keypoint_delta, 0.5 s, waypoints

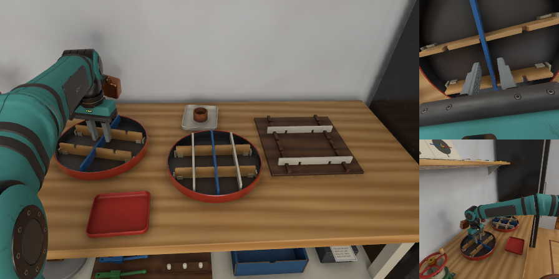R -312 548 673, 0 100 -1, -99 0 17, 30. Camera 1475, 1 63 77, 100 -2 0

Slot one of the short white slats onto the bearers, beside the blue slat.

R597458513496501492501500510
